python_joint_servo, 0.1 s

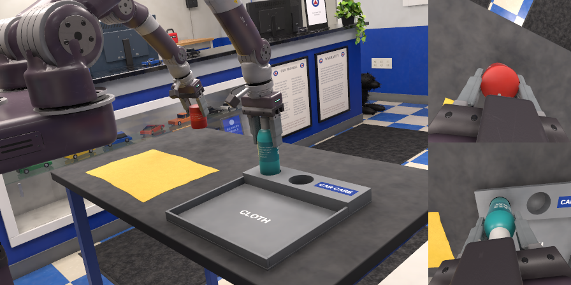R joints -13 53 21 72 0 30 0, 543 -80 122, 9 2 -100, 21 -98 0, 51. L joints 20 65 17 54 -1 24 1, 625 397 118, 33 12 -94, 35 -94 0, 58. Torso joints 838. Base. Camera -121 -907 451, 50 82 -29, 83 -55 -12
right.servo_j([-0.218, 0.921, 0.364, 1.248, 0.007, 0.516, -0.002])
right.gripper.move(0.051)
left.servo_j([0.351, 1.126, 0.301, 0.935, -0.010, 0.417, 0.014])
left.gripper.move(0.058)
torso.move(0.838)
base.move(0.000, 0.000, 0.000)

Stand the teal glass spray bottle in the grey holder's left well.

right.servo_j([-0.219, 0.955, 0.369, 1.228, 0.007, 0.494, -0.002])
right.gripper.move(0.041)
left.servo_j([0.351, 1.123, 0.303, 0.938, -0.010, 0.416, 0.014])
left.gripper.move(0.049)
